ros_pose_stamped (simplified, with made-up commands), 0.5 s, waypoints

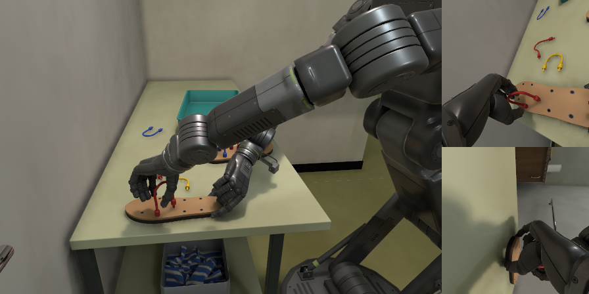R 527 63 12, 77 0 -64, 0 100 -1, 37, tips 16 13 124, 15 84 126, 6 46 63, -10 43 56, -22 42 51. L 659 91 66, 17 -3 -99, -63 76 -13, 28, tips 15 -26 124, 21 -68 125, 4 -68 125, -12 -64 122, -28 -69 109. Base. Camera 607 661 454, -15 -89 -42, -99 16 1
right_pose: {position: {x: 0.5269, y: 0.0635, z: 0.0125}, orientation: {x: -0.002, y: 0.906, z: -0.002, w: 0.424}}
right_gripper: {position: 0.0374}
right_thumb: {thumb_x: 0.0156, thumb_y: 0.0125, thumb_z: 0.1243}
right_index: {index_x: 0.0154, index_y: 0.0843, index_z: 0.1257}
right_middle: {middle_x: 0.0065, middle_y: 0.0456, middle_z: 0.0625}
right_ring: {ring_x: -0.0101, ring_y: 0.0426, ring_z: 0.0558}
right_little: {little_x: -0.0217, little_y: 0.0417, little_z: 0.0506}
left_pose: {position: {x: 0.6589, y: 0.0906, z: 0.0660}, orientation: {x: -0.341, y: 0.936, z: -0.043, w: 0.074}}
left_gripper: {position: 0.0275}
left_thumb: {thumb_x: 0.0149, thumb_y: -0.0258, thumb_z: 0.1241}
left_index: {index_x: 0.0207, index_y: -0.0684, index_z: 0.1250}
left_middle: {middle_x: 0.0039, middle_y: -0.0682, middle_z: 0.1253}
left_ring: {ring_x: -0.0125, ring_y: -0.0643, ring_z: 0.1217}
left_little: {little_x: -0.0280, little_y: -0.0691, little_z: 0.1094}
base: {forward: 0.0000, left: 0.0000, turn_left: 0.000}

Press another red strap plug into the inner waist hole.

right_pose: {position: {x: 0.5268, y: 0.0630, z: 0.0123}, orientation: {x: -0.002, y: 0.905, z: -0.002, w: 0.425}}
right_gripper: {position: 0.0222}
right_thumb: {thumb_x: 0.0168, thumb_y: 0.0318, thumb_z: 0.1215}
right_index: {index_x: 0.0169, index_y: 0.0642, index_z: 0.1235}
right_middle: {middle_x: 0.0065, middle_y: 0.0456, middle_z: 0.0624}
right_ring: {ring_x: -0.0102, ring_y: 0.0428, ring_z: 0.0555}
right_little: {little_x: -0.0213, little_y: 0.0415, little_z: 0.0512}
left_pose: {position: {x: 0.6588, y: 0.0902, z: 0.1240}, orientation: {x: -0.341, y: 0.936, z: -0.042, w: 0.073}}
left_gripper: {position: 0.0277}
left_thumb: {thumb_x: 0.0150, thumb_y: -0.0255, thumb_z: 0.1236}
left_index: {index_x: 0.0207, index_y: -0.0680, index_z: 0.1254}
left_middle: {middle_x: 0.0044, middle_y: -0.0682, middle_z: 0.1255}
left_ring: {ring_x: -0.0125, ring_y: -0.0683, ring_z: 0.1217}
left_little: {little_x: -0.0278, little_y: -0.0699, little_z: 0.1093}
